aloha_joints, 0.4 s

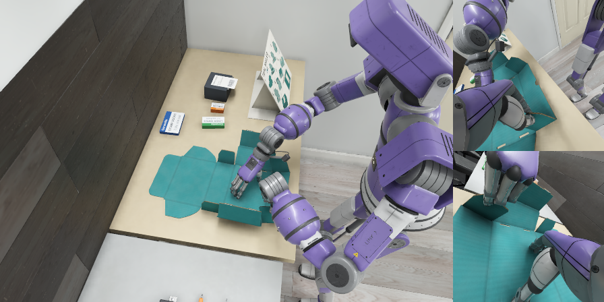R joints 39 32 -59 94 40 -45 -1, 416 -39 15, 3 2 -100, 63 78 3, 96, tips 15 -11 123, 21 106 124, 4 106 126, -12 107 122. L joints 33 33 -45 111 55 -82 -38, 324 80 76, 0 22 -98, -2 98 22, 0, tips 15 -41 124, 16 -53 125, 7 -44 67, -10 -40 60. Torso joints 524. Base. Camera 390 756 1147, 9 -65 -76, -99 -16 1
[0.581, 0.578, -0.783, 1.946, 0.954, -1.440, -0.669, 0.00, 0.015, -0.041, 0.124, 0.016, -0.053, 0.125, 0.007, -0.044, 0.067, -0.010, -0.040, 0.060, 0.674, 0.562, -1.023, 1.646, 0.706, -0.787, -0.025, 1.00, 0.015, -0.011, 0.123, 0.021, 0.106, 0.124, 0.004, 0.106, 0.126, -0.012, 0.107, 0.122, 0.524, 0.000, 0.000, 0.000]

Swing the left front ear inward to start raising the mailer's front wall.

[0.718, 0.492, -0.809, 1.736, 1.022, -1.459, -0.840, 0.01, 0.017, -0.056, 0.118, 0.019, -0.039, 0.119, 0.007, -0.044, 0.063, -0.010, -0.041, 0.057, 0.676, 0.553, -1.033, 1.618, 0.711, -0.800, -0.029, 0.90, 0.016, -0.003, 0.125, 0.020, 0.107, 0.124, 0.004, 0.093, 0.128, -0.012, 0.106, 0.121, 0.524, 0.000, 0.000, -0.001]
